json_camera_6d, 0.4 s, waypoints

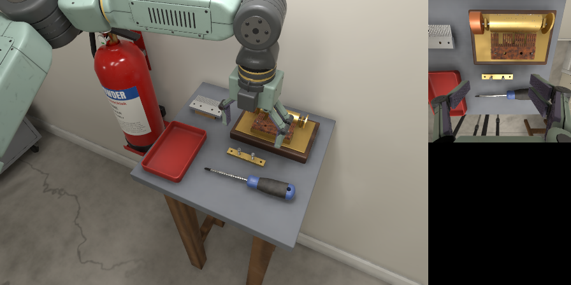R 82 -27 601, 6 62 78, 89 32 -32, 109. Base. Camera 547, -5 -62 -78
{"arm": {"position": [0.082, -0.027, 0.601], "rotation": [0.454, -0.713, 0.534, 0.889, 0.322, -0.325], "gripper": 0.109}, "base": [0.000, 0.000, 0.000]}

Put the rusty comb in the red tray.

{"arm": {"position": [0.131, -0.061, 0.615], "rotation": [0.455, -0.713, 0.534, 0.889, 0.329, -0.318], "gripper": 0.109}, "base": [0.000, 0.000, 0.000]}
